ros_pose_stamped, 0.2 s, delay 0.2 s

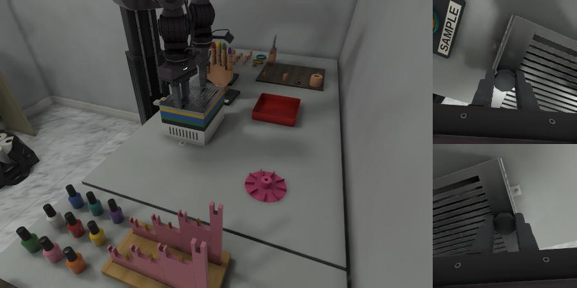R 492 -126 144, 0 1 -100, 37 -93 -1, 26. L 402 9 145, 0 0 -100, 76 -64 0, 26. Base. Camera 1091 -424 495, -64 46 -61, 58 82 0
right_pose: {position: {x: 0.4923, y: -0.1264, z: 0.1440}, orientation: {x: -0.982, y: -0.190, z: 0.000, w: 0.005}}
right_gripper: {position: 0.0262}
left_pose: {position: {x: 0.4025, y: 0.0085, z: 0.1446}, orientation: {x: -0.907, y: -0.421, z: 0.001, w: 0.002}}
left_gripper: {position: 0.0261}
base: {forward: 0.0000, left: 0.0000, turn_left: 0.000}

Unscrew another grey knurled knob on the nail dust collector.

right_pose: {position: {x: 0.4926, y: -0.1262, z: 0.1441}, orientation: {x: -0.800, y: -0.600, z: 0.000, w: 0.001}}
right_gripper: {position: 0.0000}
left_pose: {position: {x: 0.4029, y: 0.0085, z: 0.1439}, orientation: {x: -0.635, y: -0.772, z: 0.001, w: 0.003}}
left_gripper: {position: 0.0002}
base: {forward: 0.0000, left: -0.0002, turn_left: 0.000}
